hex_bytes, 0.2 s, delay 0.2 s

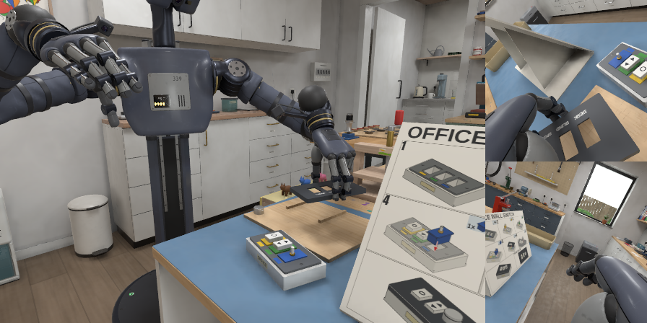R -173 14 429, 49 86 -13, 55 -42 -72, 96, tips 15 -12 123, 21 106 124, 4 106 125, -13 107 122, -28 104 102. L 188 216 648, -1 100 -1, -30 0 95, 80, tips 15 -1 124, 24 -96 125, 6 -96 125, -10 -42 56, -22 -42 51. Base. Camera 315, 0 23 97, 100 2 0

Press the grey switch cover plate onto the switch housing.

8008008008008008000008008008008008008008008008008008008008008008008B768F7F47DB815A96505800800800800800800800800800800800800800800800800800800
